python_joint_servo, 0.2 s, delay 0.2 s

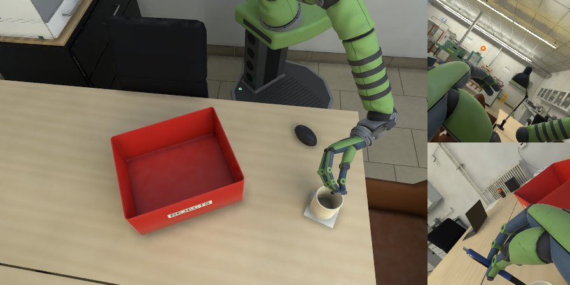R joints 8 53 -7 86 75 -82 33, 735 -580 208, 64 -70 -32, -71 -70 12, 5, tips 15 30 147, 23 51 144, 6 49 144. L joints 2 20 -10 137 -69 -73 76, 515 84 371, 5 -98 -18, -92 2 -40, 118, tips 15 27 141, 23 -110 144, 6 -110 144. Torso joints 461. Camera 837 -1009 978, -46 27 -84, 58 81 -6
right.servo_j([0.134, 0.925, -0.127, 1.500, 1.306, -1.426, 0.584])
right.gripper.move(0.005)
right.move_thumb(0.015, 0.030, 0.147)
right.move_index(0.023, 0.051, 0.144)
right.move_middle(0.006, 0.049, 0.144)
left.servo_j([0.028, 0.345, -0.178, 2.387, -1.208, -1.283, 1.332])
left.gripper.move(0.118)
left.move_thumb(0.015, 0.027, 0.141)
left.move_index(0.023, -0.110, 0.144)
left.move_middle(0.006, -0.110, 0.144)
torso.move(0.461)

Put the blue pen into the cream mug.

right.servo_j([0.145, 0.974, -0.131, 1.495, 1.297, -1.427, 0.630])
right.gripper.move(0.000)
right.move_thumb(0.016, 0.040, 0.146)
right.move_index(0.023, 0.046, 0.142)
right.move_middle(0.006, 0.046, 0.142)
